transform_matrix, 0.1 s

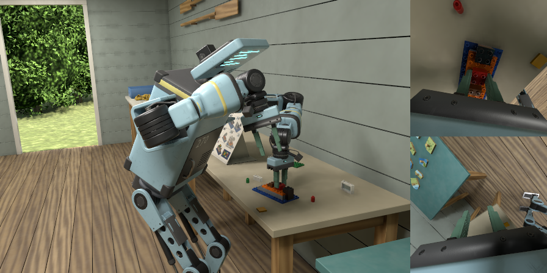R 474 -295 322, 31 0 -95, -92 -25 -30, 40. L 391 106 57, 0 0 -100, -50 -87 0, 30. Base. Camera 788 -1296 615, -46 86 -23, 89 46 -4
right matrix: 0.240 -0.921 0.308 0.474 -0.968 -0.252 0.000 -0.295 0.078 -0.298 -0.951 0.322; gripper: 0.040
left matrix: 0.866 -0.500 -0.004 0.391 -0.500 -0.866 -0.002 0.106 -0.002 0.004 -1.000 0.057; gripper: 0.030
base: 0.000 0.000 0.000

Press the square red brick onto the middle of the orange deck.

right matrix: 0.240 -0.921 0.307 0.475 -0.968 -0.252 0.000 -0.295 0.078 -0.297 -0.952 0.322
left matrix: 0.866 -0.500 -0.005 0.391 -0.500 -0.866 -0.001 0.106 -0.004 0.004 -1.000 0.048; gripper: 0.000
